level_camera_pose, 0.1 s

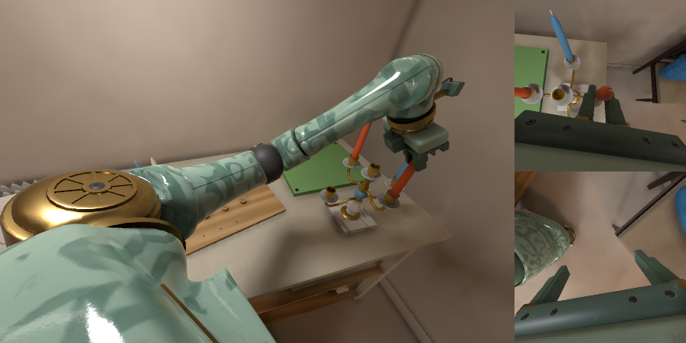R 441 618 -236, 0 100 0, 97 0 -25, 110. L 360 263 335, 57 82 5, 9 0 -100, 16. Base. Head 50 41. Camera 1390, 0 66 75, 100 0 0
R610655191500600500597500475110 L590566334557582505509500400016 B500500500 E500500

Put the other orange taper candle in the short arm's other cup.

L590568334557582505509500400012
